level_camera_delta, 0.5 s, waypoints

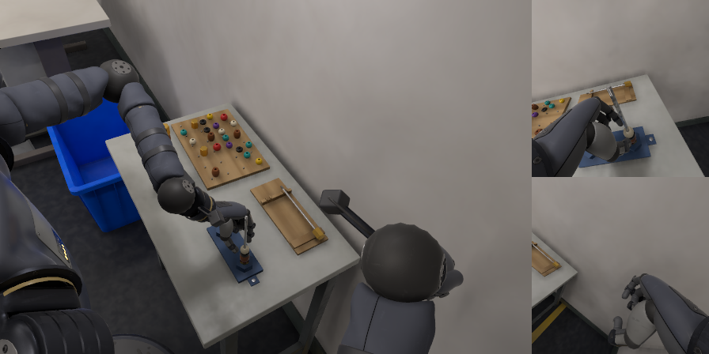R 217 510 266, 0 100 0, 78 0 62, 21, tips 16 22 106, 17 73 107, 6 44 74, -10 40 66, -22 39 59. L -9 801 517, 24 93 -27, -72 -2 -69, 15, tips 15 -27 124, 15 -68 125, 7 -45 63, -10 -43 56, -22 -42 51. Base. Camera 895, 5 74 67, 100 -6 0

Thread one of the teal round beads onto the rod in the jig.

R499500500500500500499t500501500i501500500m500500499r500500499l501499500 L490482603500487500504t500504500i500498500m499501510r500502507l500502507
